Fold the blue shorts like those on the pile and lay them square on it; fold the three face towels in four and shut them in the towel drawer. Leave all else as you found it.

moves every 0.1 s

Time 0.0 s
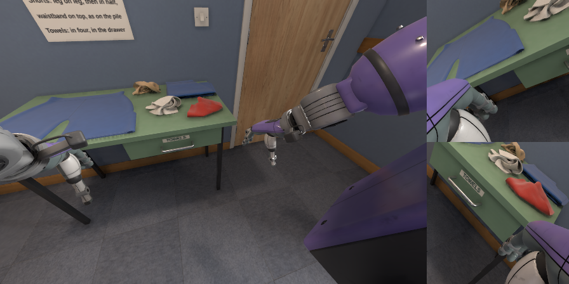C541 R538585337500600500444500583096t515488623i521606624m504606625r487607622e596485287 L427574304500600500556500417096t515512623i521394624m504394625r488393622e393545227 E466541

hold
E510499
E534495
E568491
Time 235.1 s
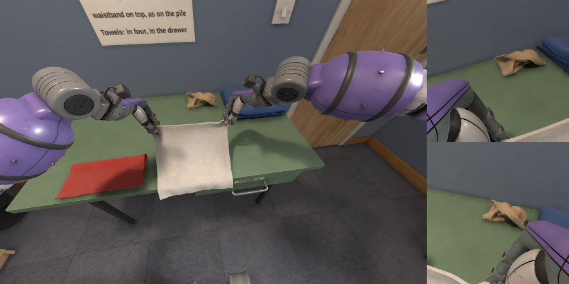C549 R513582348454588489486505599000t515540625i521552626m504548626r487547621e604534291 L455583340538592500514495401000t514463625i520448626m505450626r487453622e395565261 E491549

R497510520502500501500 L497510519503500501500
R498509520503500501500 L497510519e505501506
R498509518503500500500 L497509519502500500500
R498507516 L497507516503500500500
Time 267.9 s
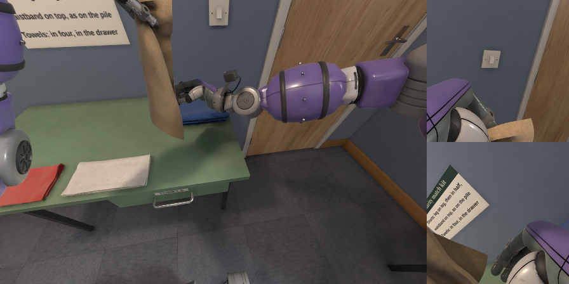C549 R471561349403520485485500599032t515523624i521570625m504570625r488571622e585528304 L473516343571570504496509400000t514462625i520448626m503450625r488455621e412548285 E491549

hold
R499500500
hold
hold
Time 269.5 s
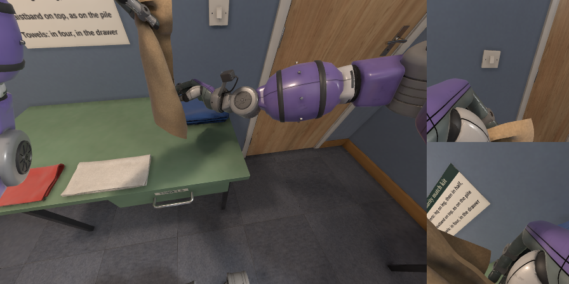C549 R470561349403520485485500599008t515535624i521558625m504557625r488557622e584528305 L473516343571570504496509400000t514462625i520448626m503450625r488455621e412548285 E491549

Rt500505500i500495500m500495500r500495500
Rt500505500i500495500m500495500r500495500
Rt500505500i500495500m500495500r500495500
Rt500506500i500494500m500495500r500494500
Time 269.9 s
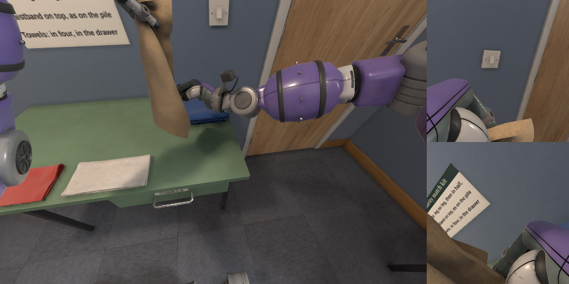C549 R470561349403520485485500599000t515538625i521554626m504552626r488551622e584528305 L473516343571570504496509400000t514462625i520448626m503450625r488455621e412548285 E491549

Rt500508499i500493498m500494499
Rt500507499i500495499m500498499
Rt501514495i500492497m501495497
Rt501521493i499489496m501494497
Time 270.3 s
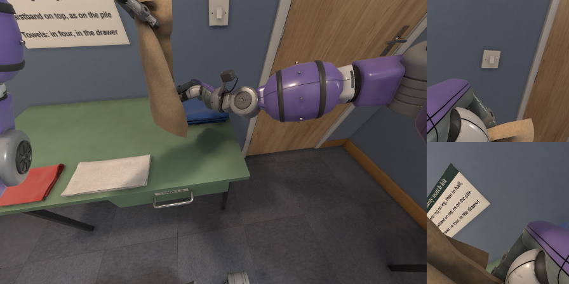C549 R470561349403520485485500599000t515538626i521552626m504551626r488547622e584528305 L473516343571570504496509400000t514462625i520448626m503450625r488455621e412548285 E491549

Rt502524491i498487495m501492496
R499500499
hold
hold
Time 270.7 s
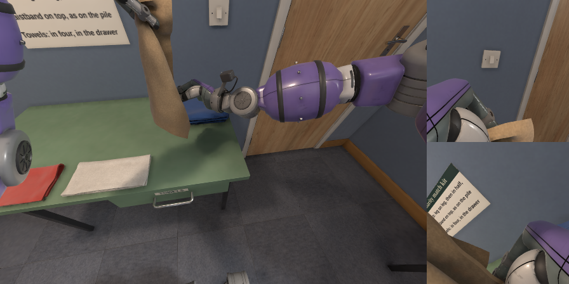C549 R470561349403520485485500599000t514538626i519551626m504550626r488547622e584527305 L473516343571570504496509400000t514462625i520448626m503450625r488455621e412548285 E491549

hold
hold
hold
R500500499
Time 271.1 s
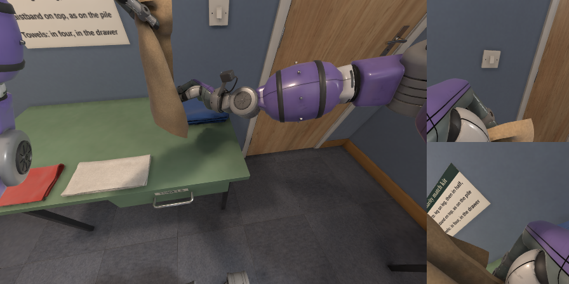C549 R470561348403520485485500599000t514538626i519551626m504550626r488547622e584527305 L473516343571570504496509400000t514462625i520448626m503450625r488455621e412548285 E491549

hold
hold
hold
R499500500
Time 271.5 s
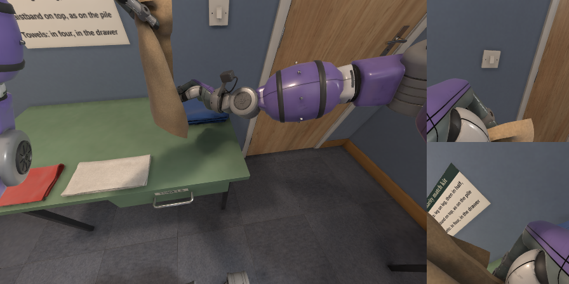C549 R470561348403520485485500599000t514538626i519551626m504550626r488547622e584527305 L473516343571570504496509400000t514462625i520448626m503450625r488455621e412548285 E491549

hold
hold
hold
Re499493500
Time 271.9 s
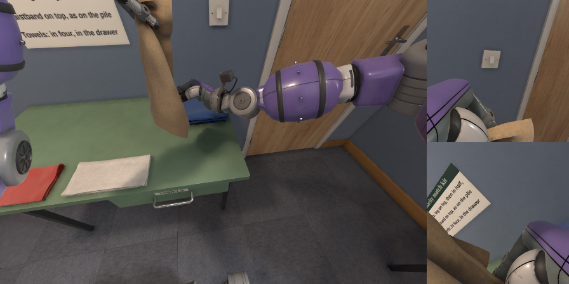C549 R470561348403520485485500599000t514538626i519551626m504550626r488547622e583527305 L473516343571570504496509400000t514462625i520448626m503450625r488455621e412548285 E491549

Re495486501
Re493483502
Re491481501
R503499500500500499500 L499501500
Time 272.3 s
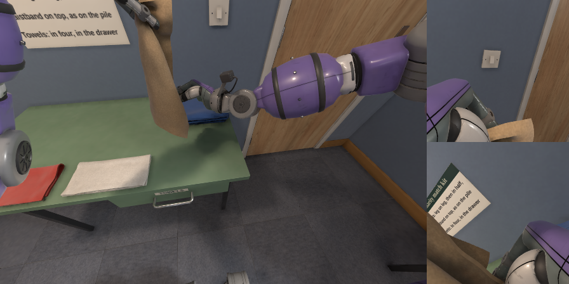C549 R470561348403521485485500599000t514538626i519551626m504550626r488547622e580520305 L473516343571570504496509400000t514462625i520448626m503450625r488455621e412548285 E491549

R508497501502499497500e502489497 L497502500500499498500
R515496503504499494500 L495504500499499496500
R520494504506498492500 L493507499499498494500
R525492504507498491500 L491509499499498493500
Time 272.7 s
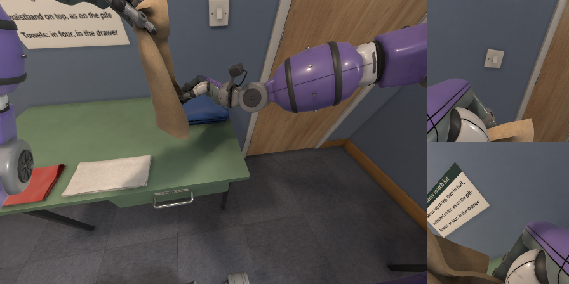C549 R477560349406530485483495598000t514538626i519551626m504550626r488547622e584516303 L471519343575566505499508400000t514462625i520448626m503450625r488455621e411552283 E491549

R526490504507498490500 L491509500499498494500
R525489504507498490500 L490510500499497493500
R523490504506498489500 L491510500499497493500
R522489504506498489500 L491510500499498494500
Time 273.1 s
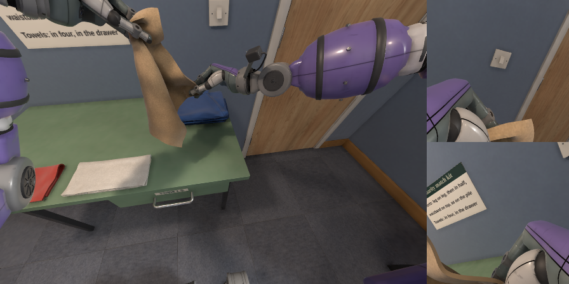C549 R488556351412546486479488597000t514538626i519551626m504550626r488547622e592512297 L467523343581558507504506400000t514462625i520448626m503450625r488455621e409559279 E491549

R520488503505499488500 L492510500499498494500
R518488502504500488500 L492510500499498494500
R515487502504501488500 L492510500499498495500
R514488502504502488500 L493509500500498495500
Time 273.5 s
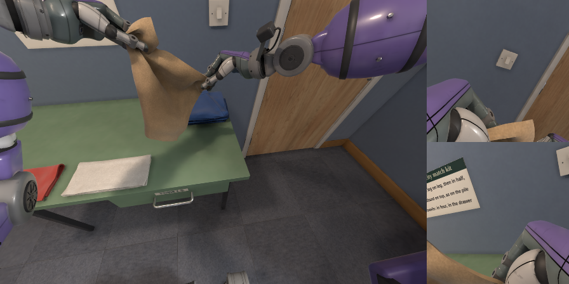C549 R496551352422562490477486596000t514538626i519551626m504550626r488547622e595503291 L464527343586551509507505400000t513462625i520448626m503450625r488455621e407565275 E491549

R513487501503502488500 L494510500499498495500
R513487500503502487500e497477486 L494510500499498495500
R512487500503502487500e503490490 L494509500499499495500
R512487501503503488500e507497492 L494509500500499496500
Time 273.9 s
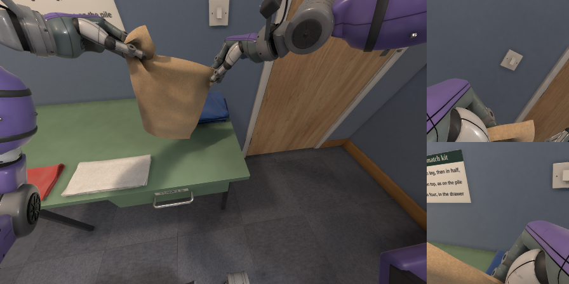C549 R502546353435576496478486596000t514538626i519551626m504550626r488547622e594493285 L461530343589544510510503401000t513462625i520448626m503449626r488455621e407571271 E491549

R511486501504504488500e507500494 L494510501500498496500
R510487499504503488500e506502496 L495510501499498496500
R509486499503503488500e504501497 L495508500499499496500
R508487499503504488500e501500498 L495509500499499497500
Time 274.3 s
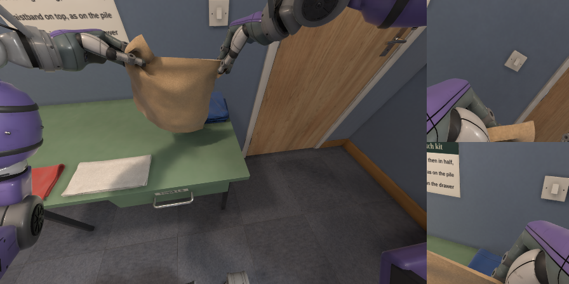C549 R507540353449586503480485597000t514538626i519551626m504550626r488547622e596493283 L460534343591539512512501401000t514462625i520448626m503448627r488455621e407575268 E491549

R507487499503504488500e500499499 L494509501500499497500
R506486498503504488500e498497500 L494507501500498497500
R504485498503505488500e495494501 L495508501
R503488498503505489500e493494502 L495508500499499498500
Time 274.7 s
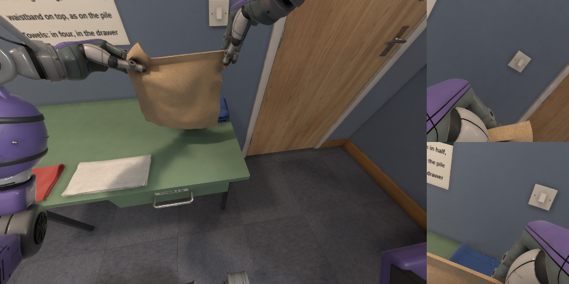C549 R509535352465593510484483597000t514538626i519551626m504550626r488547622e595492283 L458538344593535513514500401000t514462625i520448626m503449626r488455621e408579265 E491549

R502491499502503492500e494495501 L495506500
R502494499501502495500e496498501 L496504501500499499500
hold
R502499501500500499500 L496500500t503478492
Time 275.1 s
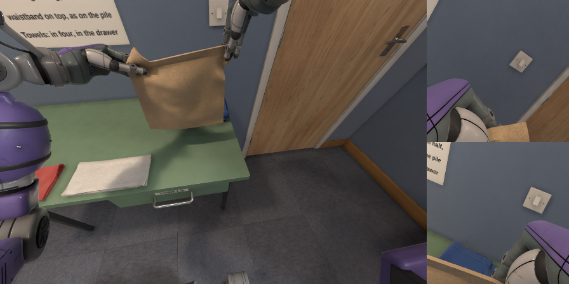C549 R510532352472595513486482597000t515538626i519551626m504550626r488547622e593490284 L458539344593533514515500401000t514461625i520448626m503449626r488455621e408580264 E491549

hold
hold
hold
L501501501500500500500
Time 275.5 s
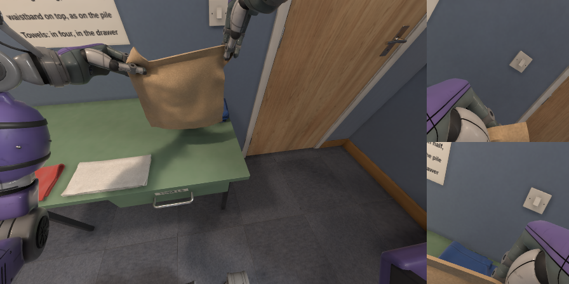C549 R509532352472595513485482597000t515538626i519551626m504550626r488547622e593490284 L458539344593533514515500401000t514461625i520448626m503449626r488455621e408580264 E491549

L506503502500500499500
L508503502500500498500
L508503501
L506502501500500499500
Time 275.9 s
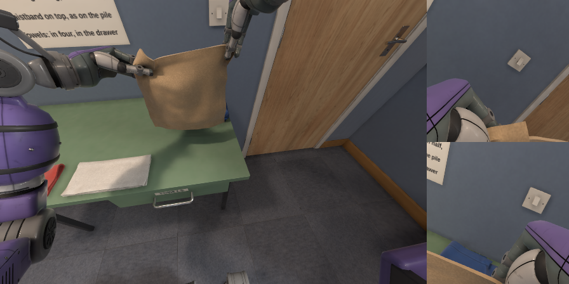C549 R510532352472595513485482597000t514538626i519551626m504550626r488547622e593490284 L462540344594531514514500401000t514461625i520448626m503449626r488455621e410582264 E491549

hold
L500500500
hold
hold
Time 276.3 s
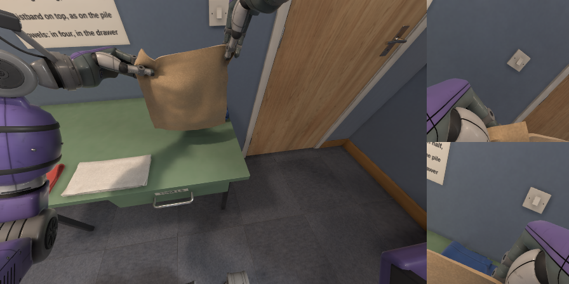C549 R510532352472595513485483597000t514538626i519551626m504550626r488547622e593490284 L462540344594531514515500401000t514461625i520448626m503449626r488455621e411582264 E491549

hold
hold
Re504513507
Re506524513
